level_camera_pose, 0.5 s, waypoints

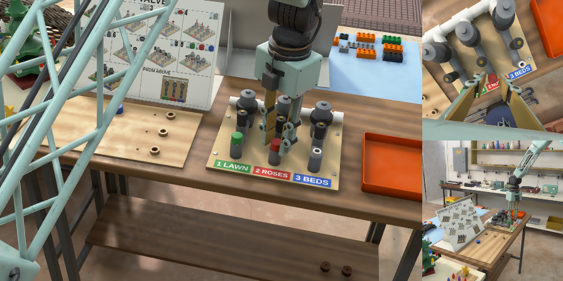R 177 780 960, 0 100 0, 67 0 -74, 41. Base. Camera 1662, 2 63 77, 100 -3 0
R544695490500600500567500426041 B500500500

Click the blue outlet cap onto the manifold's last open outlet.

R544689490500600500567500426041
